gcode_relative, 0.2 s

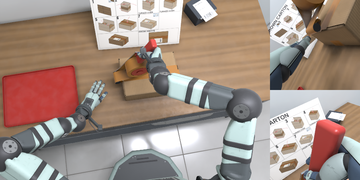R 607 -12 310, 51 62 -60, 55 -77 -32, 11, tips 7 23 103, 18 43 103, 4 50 105, -11 48 101. L 468 199 121, 15 -6 -99, -90 41 -16, 25, tips 46 -87 63, 22 -120 81, 3 -129 85, -15 -120 84. Base. Camera 213 64 1222, 25 -3 -97, -11 -99 1

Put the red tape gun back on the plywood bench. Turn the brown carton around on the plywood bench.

T1 G91 G1 X-0.3 Y-1.0 Z0.2 A0.0 B0.0 C0.0 S0.1
T1 M100 (middle) 0.4 -0.7 -1.2
T2 G91 G1 X0.1 Y0.3 Z-0.1 A0.0 B0.0 C0.0 S24.6
